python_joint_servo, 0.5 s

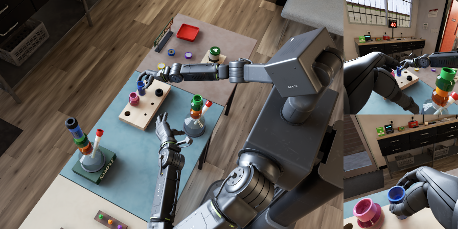R joints 41 23 -49 49 43 -13 66, 697 -177 96, 38 67 -64, 87 -50 0, 33, tips 12 16 105, 20 61 106, 5 62 106, -8 34 55, -18 33 50. L joints 32 54 -65 130 16 -26 87, 403 17 262, 0 -77 -64, -94 23 -26, 81, tips 13 10 103, 18 -89 104, 3 -90 105, -11 -90 102, -24 -88 86. Torso joints 880. Base. Camera 121 509 1257, 27 -45 -85, -86 -50 0
right.servo_j([0.707, 0.397, -0.857, 0.849, 0.755, -0.220, 1.159])
right.gripper.move(0.033)
right.move_thumb(0.012, 0.016, 0.105)
right.move_index(0.020, 0.061, 0.106)
right.move_middle(0.005, 0.062, 0.106)
right.move_ring(-0.008, 0.034, 0.055)
right.move_little(-0.018, 0.033, 0.050)
left.servo_j([0.556, 0.947, -1.136, 2.275, 0.284, -0.455, 1.516])
left.gripper.move(0.081)
left.move_thumb(0.013, 0.010, 0.103)
left.move_index(0.018, -0.089, 0.104)
left.move_middle(0.003, -0.090, 0.105)
left.move_ring(-0.011, -0.090, 0.102)
left.move_little(-0.024, -0.088, 0.086)
torso.move(0.880)
base.move(0.000, 0.000, 0.000)

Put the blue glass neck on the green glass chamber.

right.servo_j([0.703, 0.399, -0.849, 0.859, 0.745, -0.227, 1.164])
right.gripper.move(0.016)
right.move_thumb(0.015, 0.044, 0.096)
right.move_index(0.018, 0.048, 0.102)
right.move_middle(0.005, 0.048, 0.101)
right.move_ring(-0.008, 0.034, 0.053)
right.move_little(-0.017, 0.033, 0.047)
